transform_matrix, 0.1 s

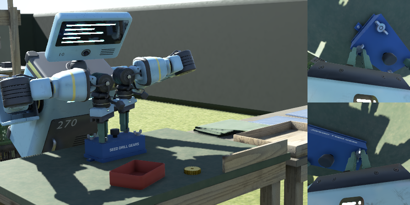R 418 -87 85, -1 1 -100, 49 -87 -2, 16. L 337 75 89, -1 -2 -100, 46 -89 1, 16. Base. Camera 1898 -1135 490, -74 65 -15, 66 75 -2
right matrix: 0.872 0.489 -0.014 0.418 0.489 -0.872 0.013 -0.087 -0.005 -0.018 -1.000 0.085; gripper: 0.016
left matrix: 0.887 0.462 -0.010 0.337 0.462 -0.887 -0.019 0.075 -0.018 0.012 -1.000 0.089; gripper: 0.016
base: 0.000 0.000 0.000

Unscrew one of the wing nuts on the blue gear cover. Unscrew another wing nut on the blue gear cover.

right matrix: 0.852 0.523 -0.015 0.417 0.523 -0.852 0.012 -0.088 -0.006 -0.018 -1.000 0.085; gripper: 0.000
left matrix: 0.863 0.505 -0.002 0.340 0.505 -0.863 0.007 0.083 0.002 -0.007 -1.000 0.089; gripper: 0.000
